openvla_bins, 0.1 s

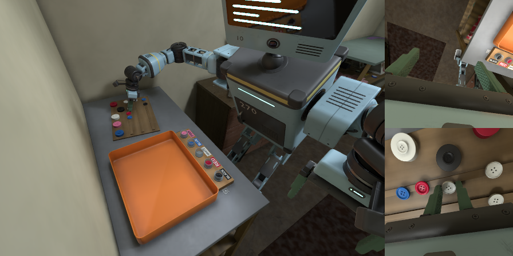R -372 -123 1059, -28 79 55, -35 -62 70, 27. L 244 162 327, -2 76 64, -62 -52 59, 110. Base. Camera 628, 3 -76 -65

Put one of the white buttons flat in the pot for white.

128 128 128 128 128 128 50 128 128 128 128 128 128 255 128 128 128
